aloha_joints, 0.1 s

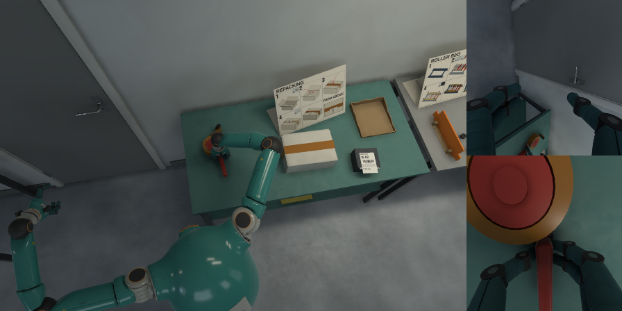R joints 111 80 -110 104 -81 60 -34, 483 -325 31, 1 1 -100, -24 -97 -1, 16, tips 0 -17 145, 12 16 147, -12 16 146. L joints 76 104 -31 95 -72 66 0, 559 412 376, 67 -25 -70, 66 -25 71, 70, tips 0 44 146, 12 -43 147, -12 -43 146. Torso joints 431. Base. Camera -137 -101 1595, 35 -17 -92, -50 -87 -3
[1.327, 1.822, -0.539, 1.664, -1.248, 1.153, -0.008, 0.55, 0.000, 0.044, 0.146, 0.012, -0.043, 0.147, -0.012, -0.043, 0.146, 1.930, 1.395, -1.913, 1.814, -1.421, 1.045, -0.589, 0.13, 0.000, -0.017, 0.145, 0.012, 0.016, 0.147, -0.012, 0.016, 0.146, 0.431, 0.000, 0.000, 0.000]

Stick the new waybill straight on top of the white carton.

[1.327, 1.822, -0.539, 1.664, -1.248, 1.153, -0.007, 0.56, 0.000, 0.044, 0.146, 0.012, -0.043, 0.147, -0.012, -0.043, 0.146, 1.926, 1.399, -1.908, 1.805, -1.407, 1.053, -0.642, 0.01, 0.000, 0.008, 0.131, 0.012, -0.003, 0.139, -0.012, -0.002, 0.138, 0.431, 0.000, 0.000, 0.000]
